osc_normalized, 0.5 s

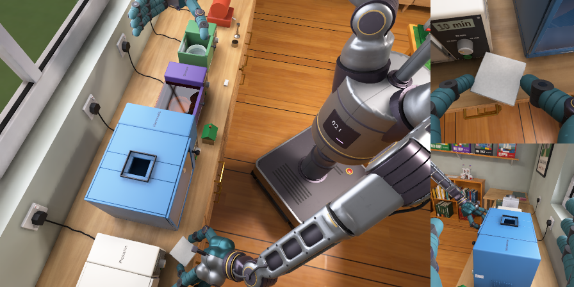R 646 -539 541, 63 77 -7, 77 -62 10, 202, tips 0 -119 232, 37 116 235, 0 116 235, -37 116 235. L 962 55 91, 42 -53 -74, -80 -60 -2, 78, tips 0 46 231, 37 -165 206, 0 -61 237, -37 -165 206. Camera 930 169 1159, -25 -37 -89, -84 54 1

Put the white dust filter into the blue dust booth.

[0.000, 0.000, 0.000, 0.000, 0.000, 0.000, -1.00, 0.000, 0.000, 0.000, 0.000, 0.000, 0.000, 0.000, 0.000, 0.000, 0.000, 0.000, 0.000, -0.243, -0.104, 0.660, 0.001, -0.001, 0.355, 0.37, 0.000, 0.000, 0.000, 0.000, 0.000, 0.000, 0.000, 0.000, 0.000, 0.000, 0.000, 0.000]
